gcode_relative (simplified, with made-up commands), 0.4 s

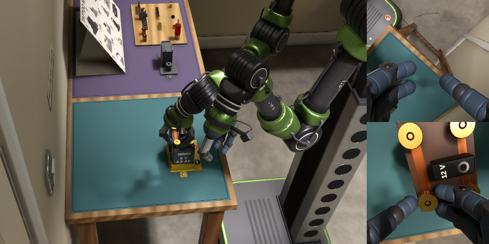R 483 79 127, -2 0 -100, -99 12 1, 18, tips 0 -20 145, 12 16 146, -12 15 146. L 440 350 412, 0 0 -100, 77 64 0, 25, tips 0 21 145, 12 -21 147, -12 -20 147. Base. Camera 677 1080 1365, -14 -65 -75, -99 14 6

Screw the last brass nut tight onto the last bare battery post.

T1 G91 G1 X-0.1 Y-0.6 Z-0.4 A-0.1 B-0.1 C-20.6 S0.5
T1 M100 (thumb) 0.0 22.1 -9.3
T1 M100 (index) 0.0 -15.5 -7.6
T1 M100 (middle) 0.0 -17.3 -7.7
T2 G91 G1 X0.3 Y0.0 Z-0.1
